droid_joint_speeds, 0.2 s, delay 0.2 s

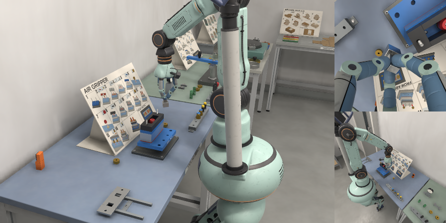R joints 18 -9 131 1 54 -44, 266 -92 192, -6 -1 -100, 90 43 -6, 6, tips 0 -9 145, 11 5 146, -12 6 146. Torso joints 272. Base. Camera -218 1279 768, 30 -86 -41, -94 -34 3

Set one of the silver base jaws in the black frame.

[-0.79, 0.00, -0.14, -0.08, 0.18, 1.56, 1.00, 0.000, 0.000, 0.000, 0.000, 0.000, 0.000, 0.000, 0.000, 0.000, 0.000, 0.000, 0.000, 0.00]
